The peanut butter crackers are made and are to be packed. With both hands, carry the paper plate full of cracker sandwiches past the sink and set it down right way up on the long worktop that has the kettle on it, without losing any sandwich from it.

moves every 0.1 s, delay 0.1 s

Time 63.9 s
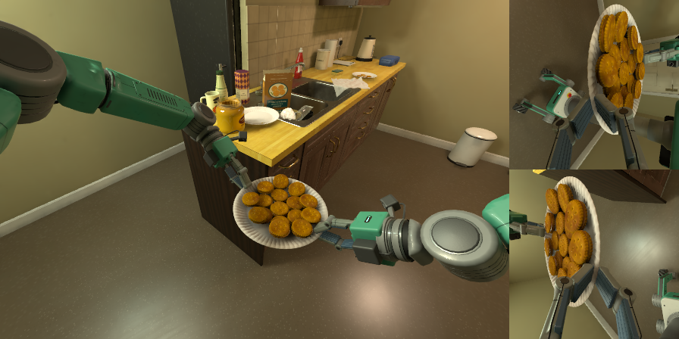C538 R534593317441561553545579459004e623499271 L492593353560561447545420460004e416517322

B524486500
B527485500
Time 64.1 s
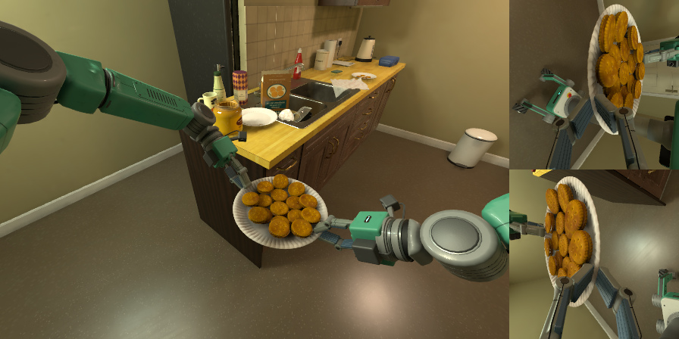C538 R534593317441561553545579459004e623499271 L492593353560561447545420460004e416517322

B530483499
B532482499
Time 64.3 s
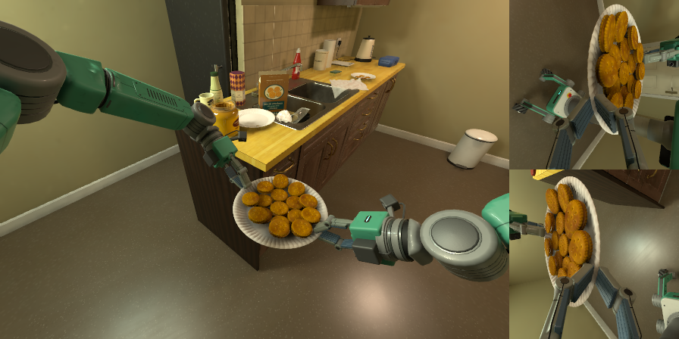C538 R534593317441561553545579459004e623499271 L492593353560561447545420460004e416517322

B535480500
B538480500
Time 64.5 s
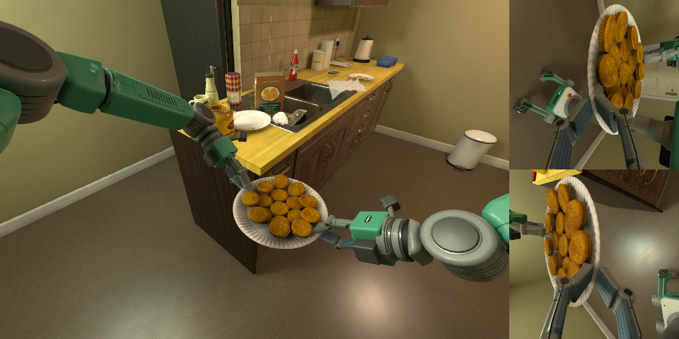C538 R534593317441561553545579459004e623499271 L492593353560561447545420460004e416517322

B540478499
B542477499
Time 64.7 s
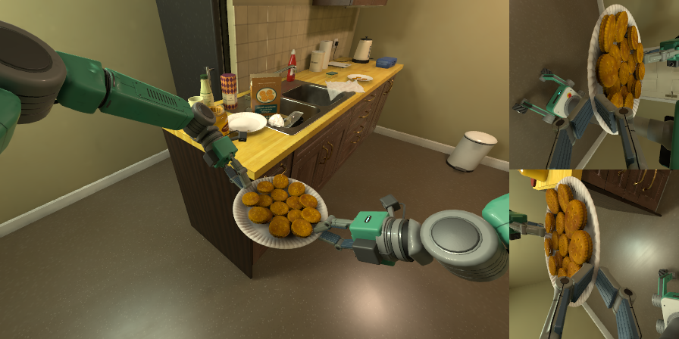C538 R534593317441561553545579459004e622499271 L492593353560561447545420460004e416517322

B545475500
B548474500
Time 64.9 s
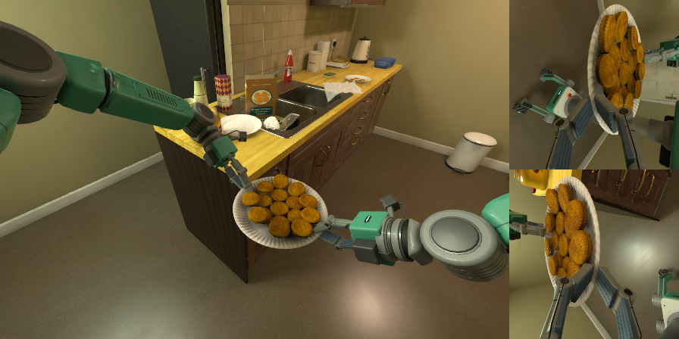C538 R534593317441561552545579459004e623499271 L492593353560561447545420460004e416517322

B550473499
B551472499
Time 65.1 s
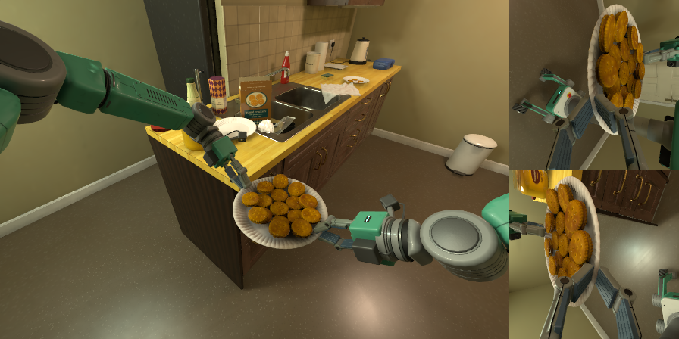C538 R534593317441561553545579459004e623499271 L492593353560561447545420460004e416517322

B553470499
B555469499
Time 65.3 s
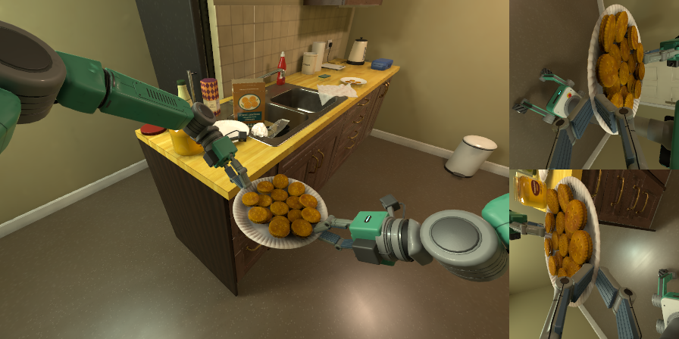C538 R534594317441561552545579459004e623499271 L492593353560561447545420460004e416517322

B558469499
B559468500
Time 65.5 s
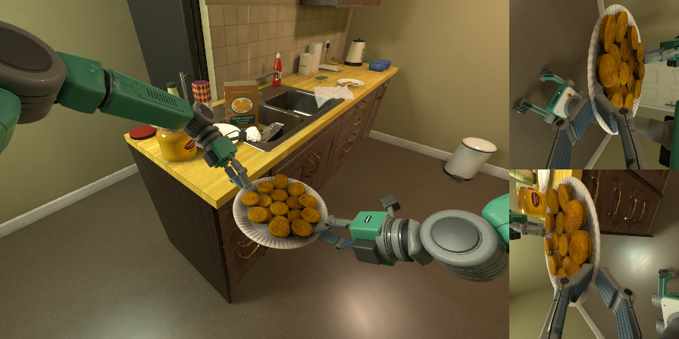C538 R534593317441561553545579459004e623499271 L492593353560561447545420460004e416517322

B560467500
B561466499
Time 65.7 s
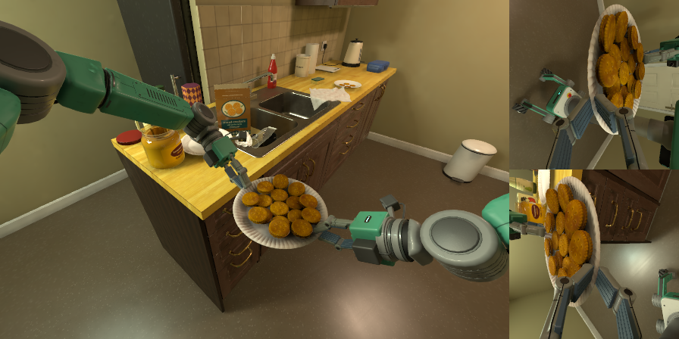C538 R534594317441561552545579459004e625499273 L492593353560561447545420460004e418517325

B563466499
B564465499
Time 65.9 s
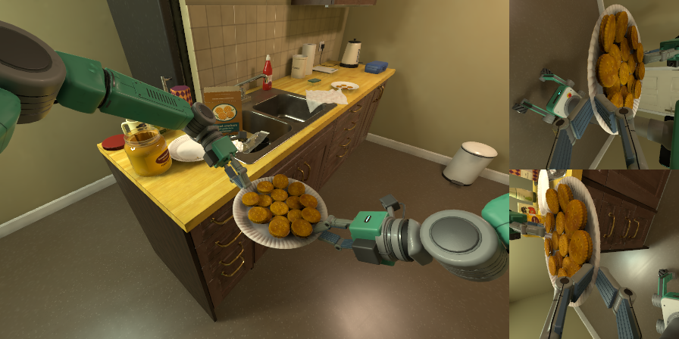C538 R534594317441561552545579459004e622499271 L492593353560561447545420460004e416517322

B565464499
B566464499
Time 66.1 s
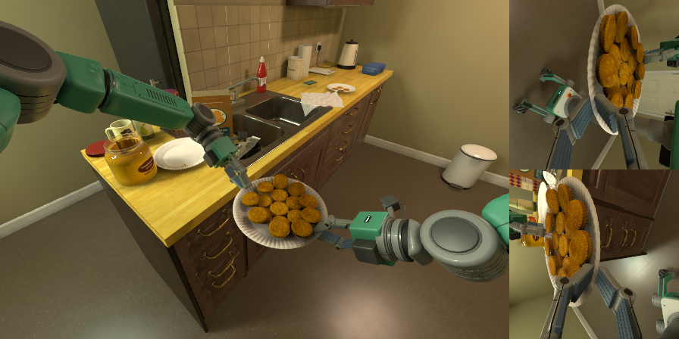C538 R534593317441561552545579459004e622499271 L492593353560561447545420460004e416517322

B566464499
B566463499
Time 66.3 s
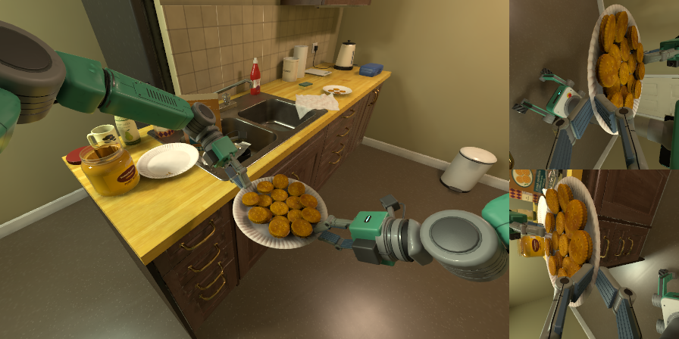C538 R534593317441561552545579459004e622499271 L492593353560561447545420460004e416517322

B567463499
B568463499
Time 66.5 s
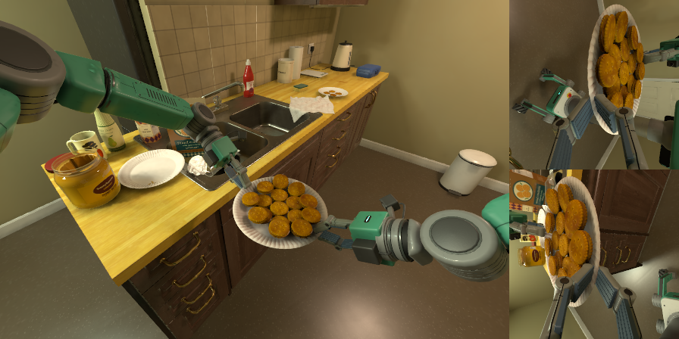C538 R534594317440561552545579459004e622499271 L492593353560561447545420460004e416517322

B568463499
B568462499
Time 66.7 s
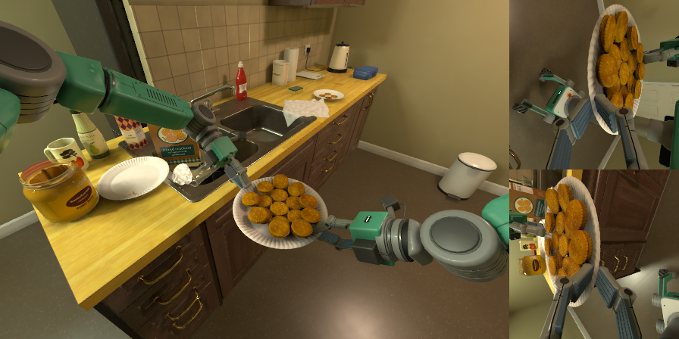C538 R534593317440561552545579459004e622499271 L492593353560561447545420460004e415517322

B568463499
B568463500
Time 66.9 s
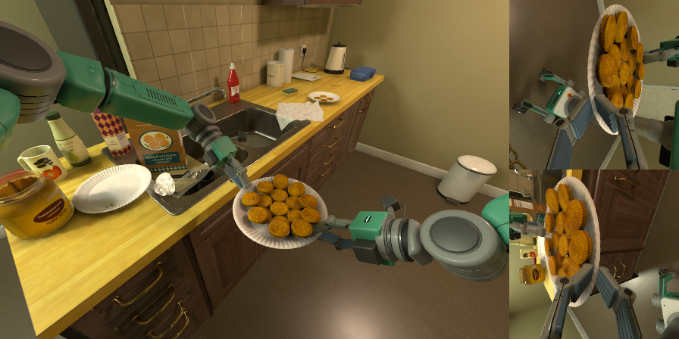C538 R534594317440561552545579459004e622499270 L492593353560561447545420460004e415517322

B567463500
B566463499
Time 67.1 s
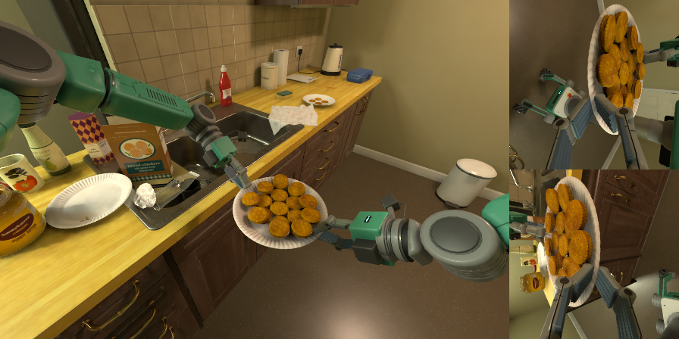C538 R534593317440561552545579459004e622499271 L492593353560561447545420460004e415517322

B566464499
B565464499
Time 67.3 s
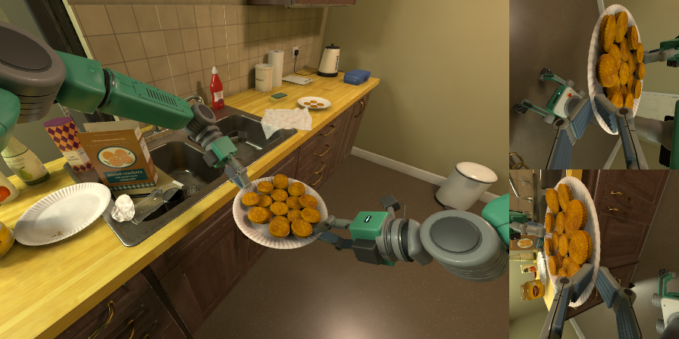C538 R534594317440561552545579459004e622499270 L492593353560561447545420460004e415517322

B564465499
B563465499
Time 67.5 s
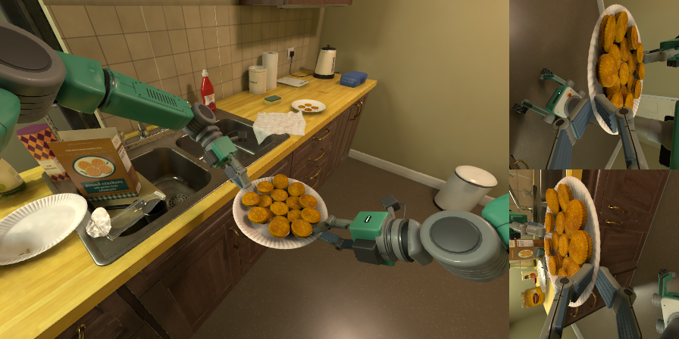C538 R534594317440561552545579459004e622499271 L492593353560561447545420460004e415517322

B562466499
B561467499
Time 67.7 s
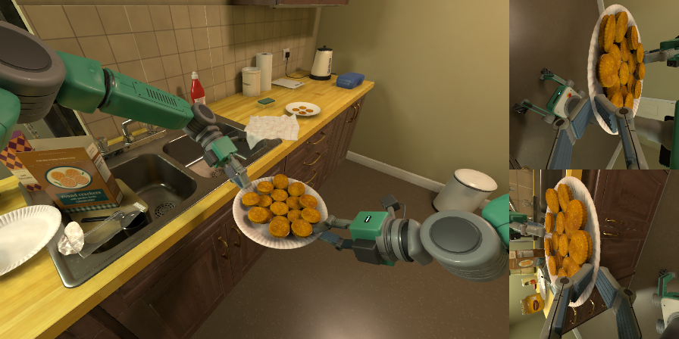C538 R534594317440561552545579459004e625499273 L492593353560561447545420460004e418517325

B559468499
B557468499
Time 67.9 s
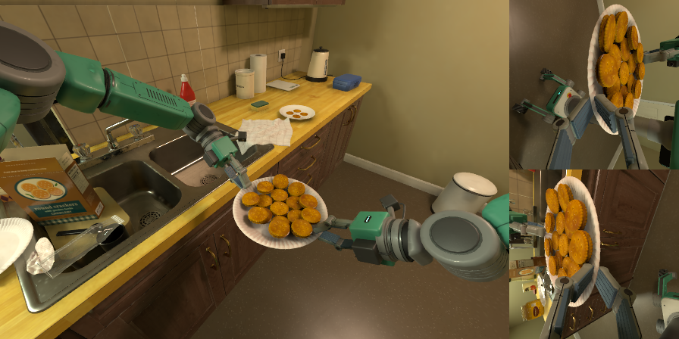C538 R534594317440561552545579459004e622499271 L492593353560561447545420460004e415517322

B556469500
B554470500
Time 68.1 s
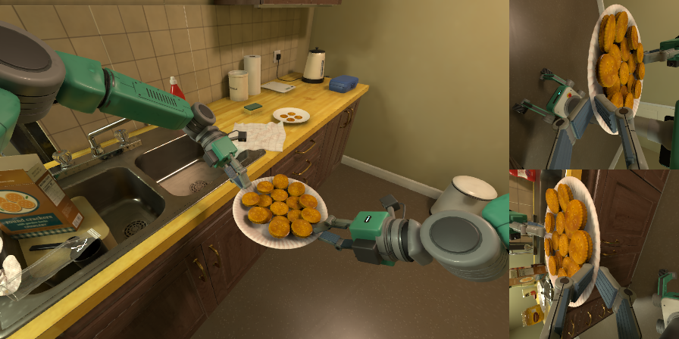C538 R534594317440561552545579459004e622499270 L492593353560561447545420460004e415517322

B552472499
B550473499
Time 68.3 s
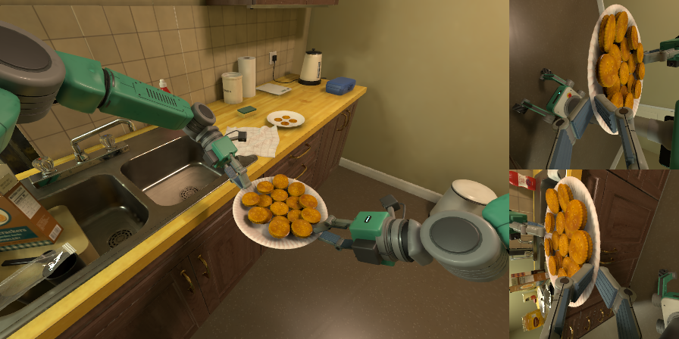C538 R534594317440561552545579459004e622499270 L492593353560561447545421460004e415517322

B548474499
B546475500
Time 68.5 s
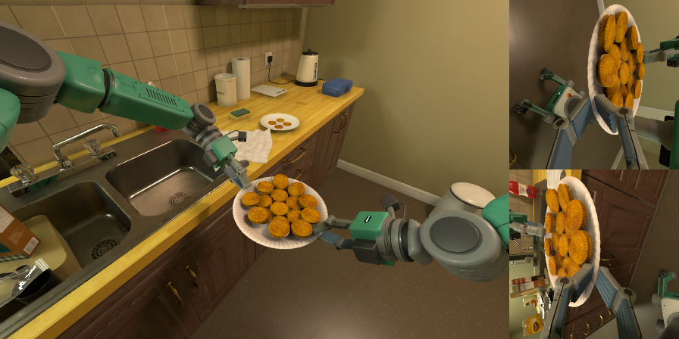C538 R534594317440561552545579459004e622499270 L492593353560561447545421460004e415517322

B543476500
B541477499
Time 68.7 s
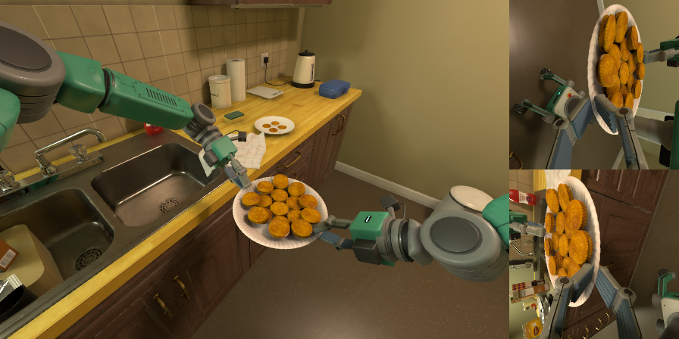C538 R534594317440561552545579459004e623499272 L492593353560561447545421460004e417517324

B538479499
B536480500
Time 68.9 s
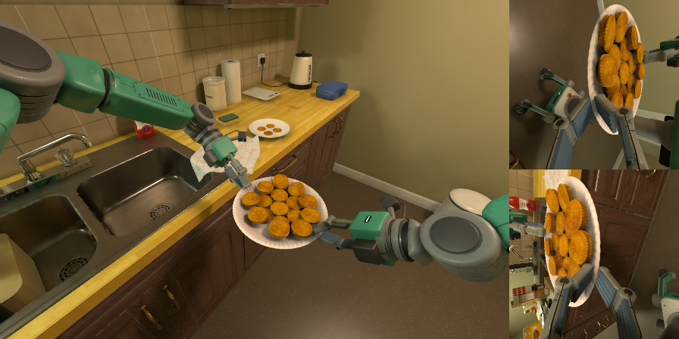C538 R534594317440561552545579459004e622499270 L492593353560561447545420460004e415517322

B533482500
B531483499
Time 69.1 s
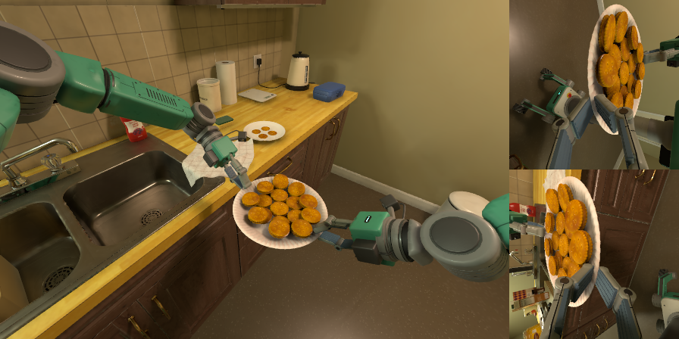C538 R534594317440561552545579459004e622499270 L492593353560561447545421460004e415517322

B528485499
B525486500
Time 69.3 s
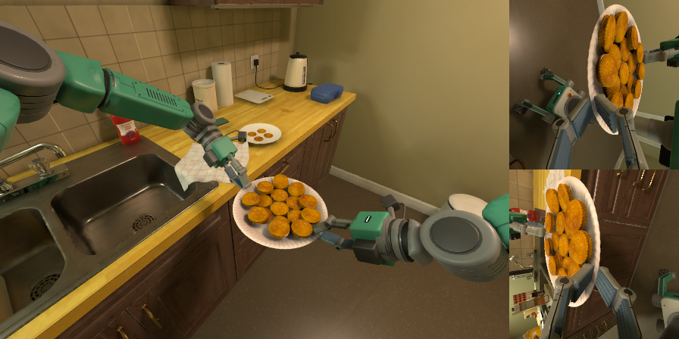C538 R534594317440561552545579459004e622499270 L492593353560561447545421460004e415517322

B522488500
B519490500
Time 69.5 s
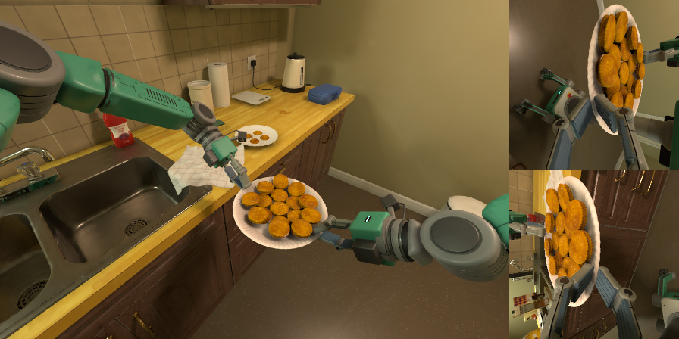C538 R534594317440561552545579459004e622499270 L492593353560561447545421460004e415517322

B516491500
B513493500
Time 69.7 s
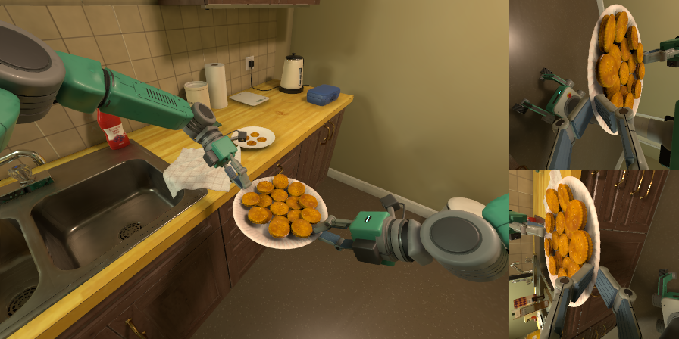C538 R534594317440561552545579459004e621499270 L492593353560561447545421460004e415517322

B510494500
B507496500
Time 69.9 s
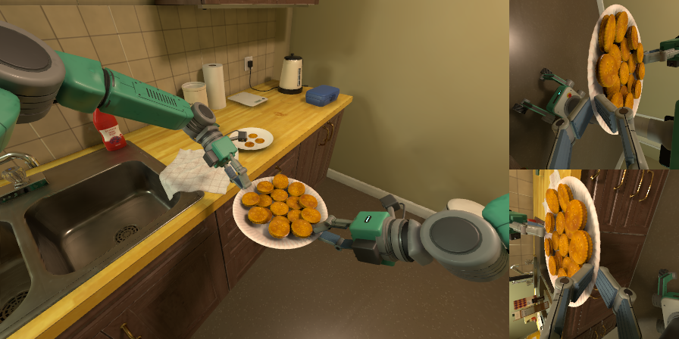C538 R534594317440561552545579459004e622499270 L492593353560561447545421460004e415517322

B504498500
hold
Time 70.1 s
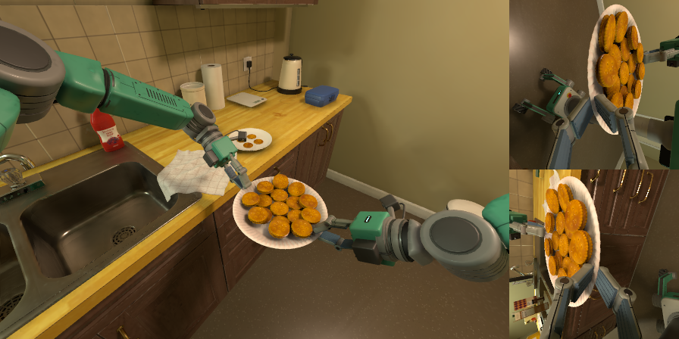C538 R534594317440561552545579459004e622499270 L492593353560561447545421460004e415517322

hold
R498498499500500500500 L498498498500500500500
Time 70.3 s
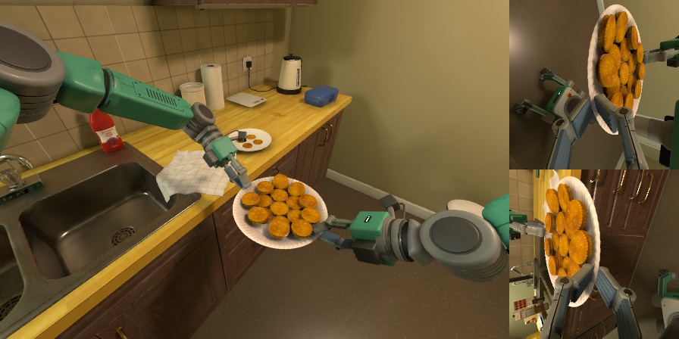C538 R534594317440561552545579459004e621499271 L492593353560561447545421460004e415517322

hold
hold
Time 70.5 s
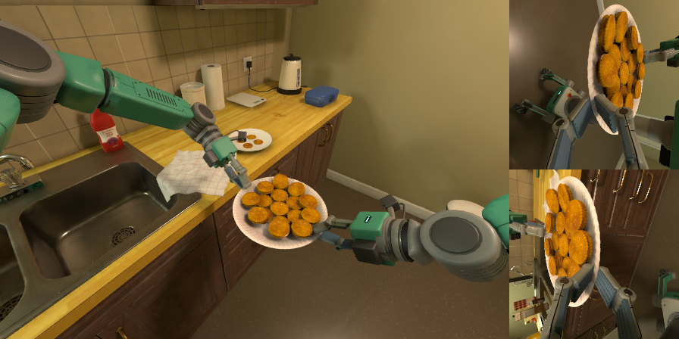C538 R534594317440561552544579458004e622499271 L492593353560561447545421459004e415517322

hold
hold
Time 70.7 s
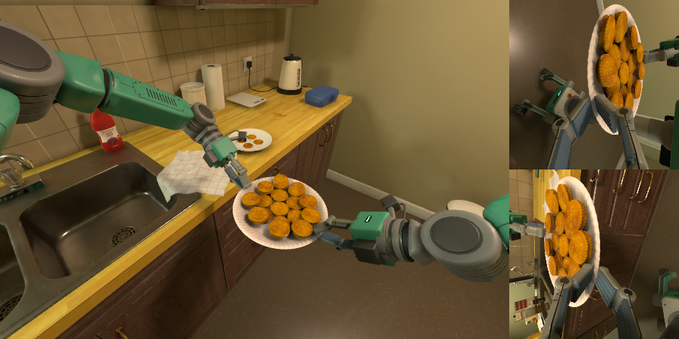C538 R534593317440561552544579458004e622499270 L492593353560561448545420459004e415517322

B501499501
L500499499 B503496503
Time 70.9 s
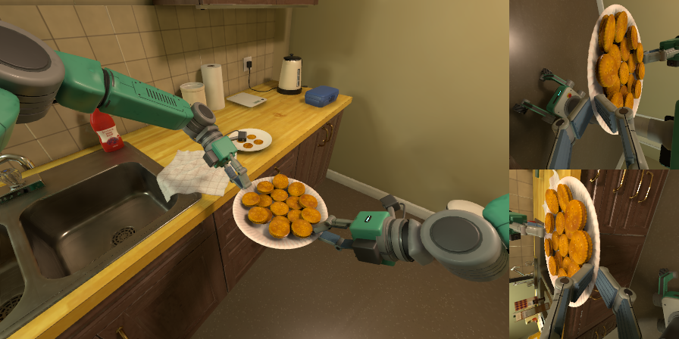C538 R534593317440561552544579458004e622499270 L492593353560561448545420459004e415517322

B506492505
B509488508
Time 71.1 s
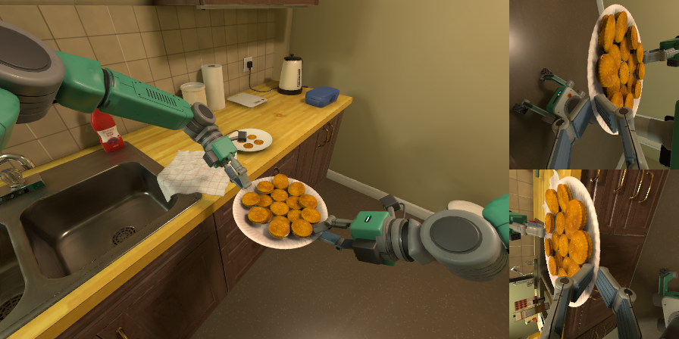C538 R534593317440561552544579458004e623499271 L492593353560561448545420459004e416517322

B511485511
B514481514
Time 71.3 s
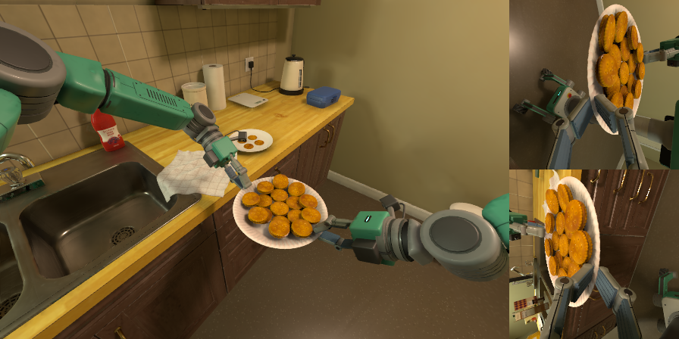C538 R535593317441561552545579458004e624499271 L492593353560560447545420459004e416517322

B517478517
B520474519
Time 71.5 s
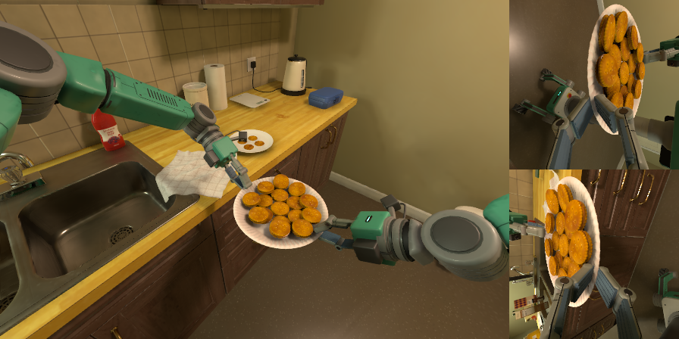C538 R535593317440561552544579458004e624499270 L492593353560560447545420459004e416517322

B522471521
B525468524
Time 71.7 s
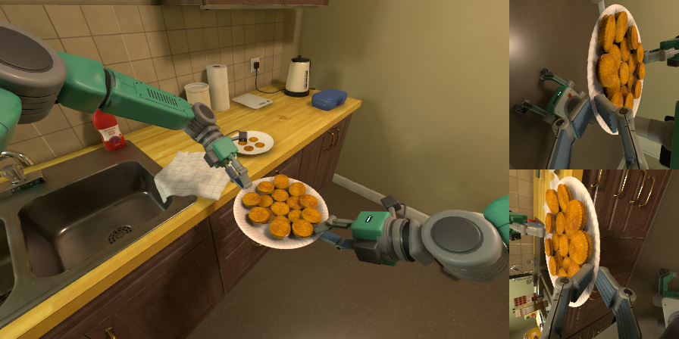C538 R535593317440561552544579458004e624499270 L492593353560561447545420459004e416517322

B528465527
R501499499501499499500 B530462529
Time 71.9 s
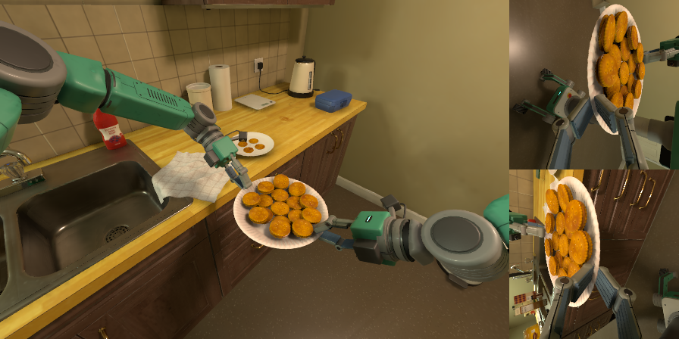C538 R535593317440561552544579458004e624499270 L492593353560561447545420459004e416517322

R501499499 B532459531
B534456532
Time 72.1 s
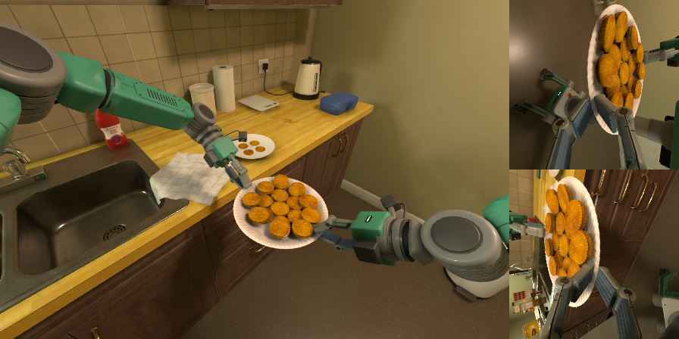C538 R535593317440561552545579458004e623499270 L492593353560561448545420459004e416517322

B536454534
L501498499 B538452536
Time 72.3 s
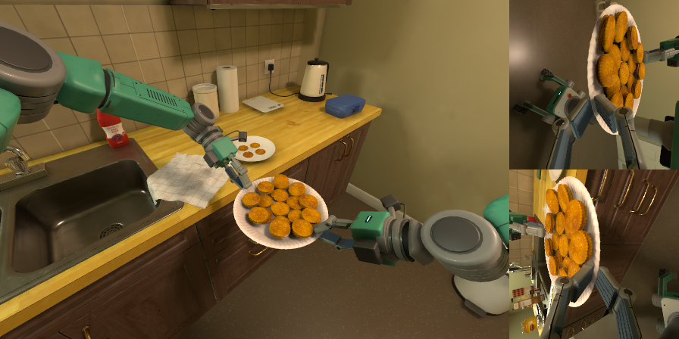C538 R535593317441561552545579459004e623499270 L492593353560560448545420459004e416517322

B540450538
B542448540
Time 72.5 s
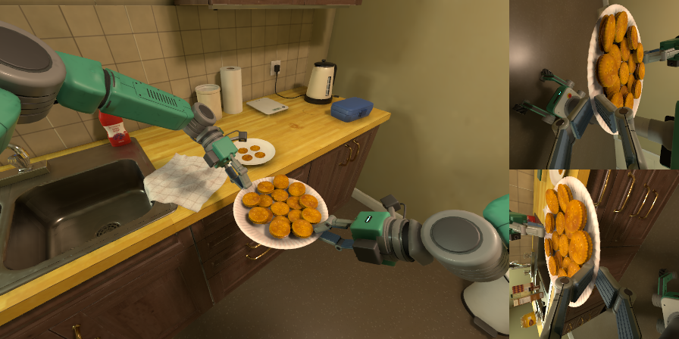C538 R535593317440561552545579459004e623499271 L492593353560561448545420459004e416517322

B543446541
B544444542
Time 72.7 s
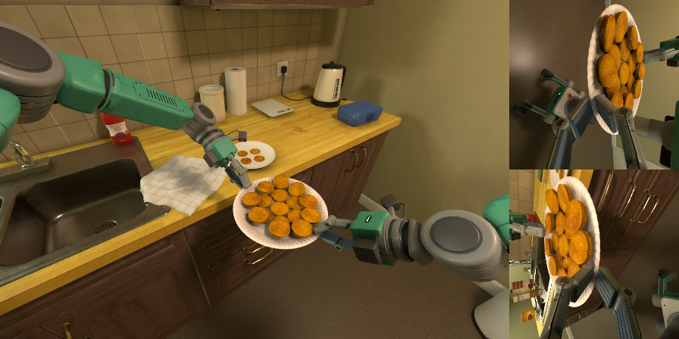C538 R534593317440561552545579459004e623499271 L492593353560561448545420459004e416517322

B545443543
B546443543
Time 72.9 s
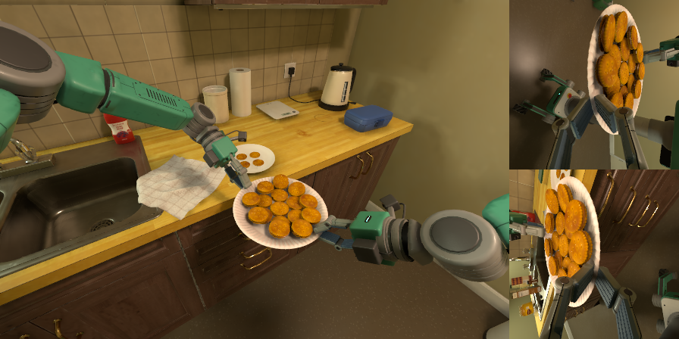C538 R534594317440561552545579459004e623499271 L492593353560560448545420459004e416517322

B547442544
B547441545
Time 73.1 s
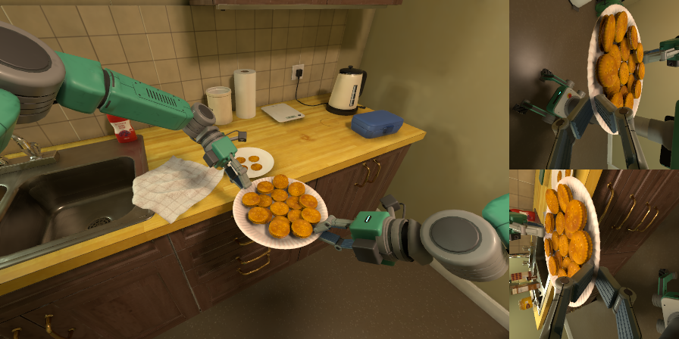C538 R534594317440561552545579459004e622499271 L492593353560561448545420459004e415517322

B548441545
B547441545
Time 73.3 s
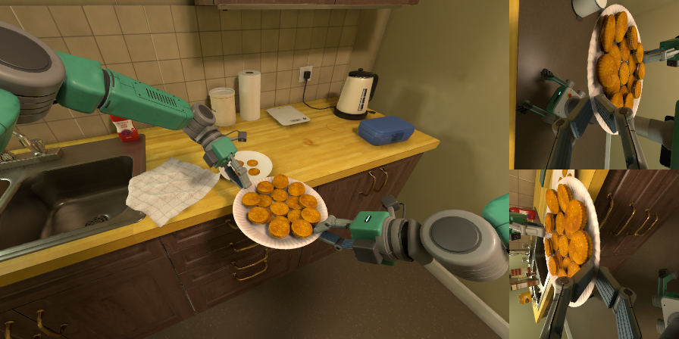C538 R534594317440561552545579459004e622499271 L492593353560561448545420459004e415517322

B548441545
B547441544
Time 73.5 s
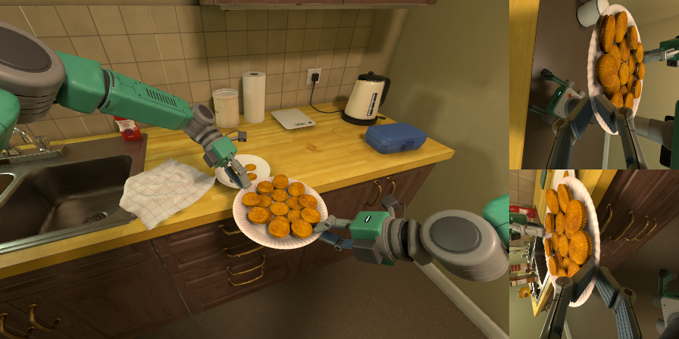C538 R534594317440561552545579459004e622499271 L492593353560561448545420459004e415517322

B547442544
B546442544
